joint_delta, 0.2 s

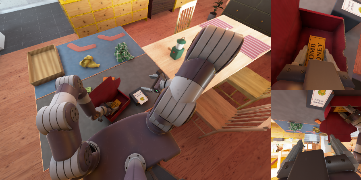R joints 60 -6 39 139 87 54 1, 302 -264 286, 72 37 -59, -54 83 -13, 94. L joints -11 54 40 105 -43 -57 -17, 352 -3 33, 30 -63 -72, -90 -43 0, 59. Torso joints 765. Base. Camera -5 -39 846, 45 -20 -87, -42 -91 -1

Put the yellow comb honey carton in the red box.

L500499500500500501500514 B500500500
